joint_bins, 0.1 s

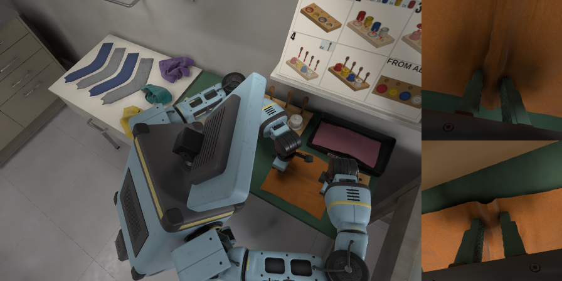R joints 133 36 -102 94 96 -83 114, 560 -189 813, 0 -1 -100, -85 -53 0, 22. L joints 127 9 -93 96 92 -87 28, 465 -28 813, 0 0 -100, -85 -53 0, 22. Torso joints 289. Base. Camera 148 -361 1813, 9 51 -85, 90 -41 -15

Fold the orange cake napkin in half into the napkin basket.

128 128 128 128 128 128 128 47 128 128 128 128 128 128 128 49 128 128 128 128
